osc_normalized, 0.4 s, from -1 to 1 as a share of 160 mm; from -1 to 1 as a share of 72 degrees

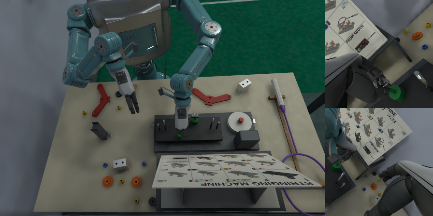R 556 -110 318, 0 0 -100, 100 0 0, 96, tips 15 -12 123, 21 106 124, 4 106 125. L 680 45 164, 0 1 -100, -96 27 0, 11, tips 15 -33 124, 24 -58 125, 7 -59 125. Base. Camera 990 -58 972, -47 6 -88, 29 95 -9

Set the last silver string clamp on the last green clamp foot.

[0.000, 0.000, 0.000, 0.000, 0.000, 0.000, -1.00, 0.000, 0.000, 0.000, 0.000, 0.000, 0.000, 0.000, 0.000, 0.000, -0.001, 0.001, -0.012, 0.001, 0.001, 0.007, 1.00, 0.006, -0.001, -0.006, 0.003, -0.007, 0.002, 0.000, 0.000, 0.000, 0.000, 0.000, 0.000]
